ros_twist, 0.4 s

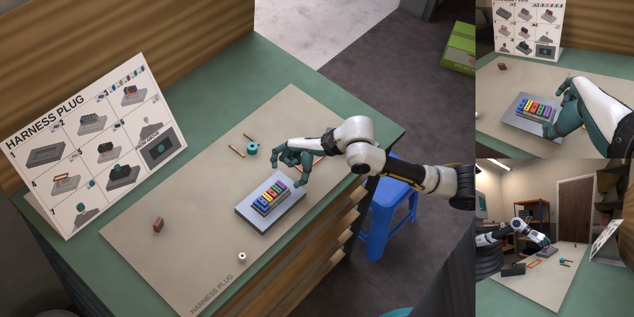R 551 -282 90, 37 44 -82, 77 -64 0, 42, tips 16 6 121, 15 83 117, 6 44 74, -10 41 66, -21 39 60. Base. Camera 607 535 1247, 5 -59 -80, -100 -9 1

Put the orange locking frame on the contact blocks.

twist: {linear: {x: -0.088, y: -0.142, z: 0.011}, angular: {x: -0.58, y: 0.49, z: -0.05}}
gripper: {position: 0.031}
thumb: {thumb_x: -0.001, thumb_y: 0.014, thumb_z: -0.013}
index: {index_x: 0.000, index_y: -0.003, index_z: -0.002}
middle: {middle_x: 0.000, middle_y: 0.000, middle_z: 0.000}
ring: {ring_x: 0.000, ring_y: 0.000, ring_z: 0.000}
little: {little_x: 0.000, little_y: 0.000, little_z: 0.000}
cmd_vel: {linear: {x: 0.000, y: 0.000}, angular: {z: 0.000}}
